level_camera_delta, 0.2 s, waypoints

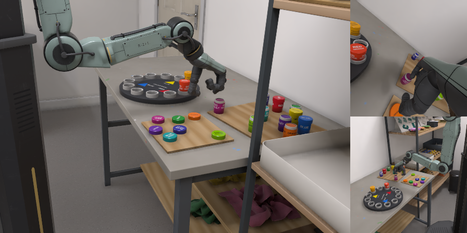R 122 394 1144, 0 100 1, 90 -1 43, 31, tips 21 22 131, 22 91 132, 8 53 90, -13 48 80. Base. Camera 1273, 1 39 92, 100 -3 0

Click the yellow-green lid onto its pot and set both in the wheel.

R507508449499505500501t500499500i500499500m500500500r500501500 B500500500
